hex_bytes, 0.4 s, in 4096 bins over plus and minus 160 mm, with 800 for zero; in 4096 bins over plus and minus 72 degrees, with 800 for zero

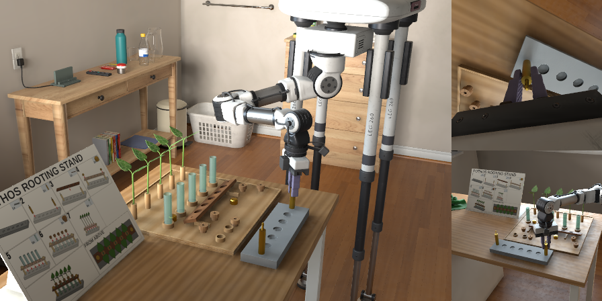R 219 690 1493, 0 100 0, 23 0 -97, 16. Base. Camera 775, 1 35 94, 100 -2 0

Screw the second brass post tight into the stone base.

7FF7FF8027FE800C60FF9800800800
